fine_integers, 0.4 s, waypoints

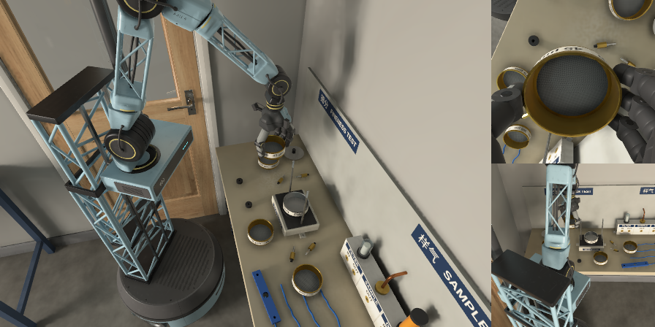R 526 207 299, 0 0 -100, 49 87 0, 98, tips 0 -62 176, 30 52 178, 0 59 178, -30 49 178. Base. Camera 689 -664 1093, -21 67 -71, 96 28 -2
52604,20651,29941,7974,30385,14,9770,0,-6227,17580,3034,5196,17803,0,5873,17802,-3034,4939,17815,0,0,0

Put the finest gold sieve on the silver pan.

60511,15321,32838,7800,30460,-69,8310,0,-3476,17419,3034,3705,17643,0,4052,17721,-3034,3444,17643,78,0,0
